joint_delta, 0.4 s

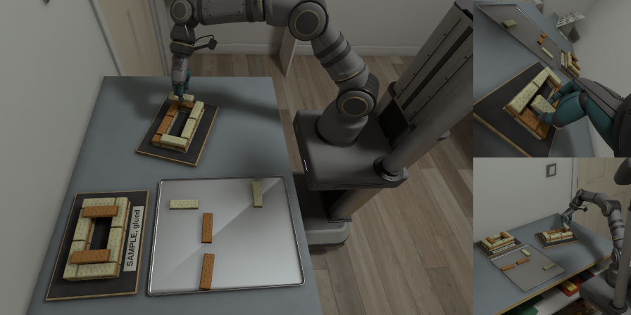R joints 27 42 14 64 30 77 -96, 559 -57 84, 1 2 -100, 30 95 2, 11, tips 13 22 105, 13 54 106, 6 37 53. Torso joints 469. Base. Camera 472 525 631, -9 -54 -83, -100 7 6

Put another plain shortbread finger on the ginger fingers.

R507512495502498489492489t501509498i501491498m500500500
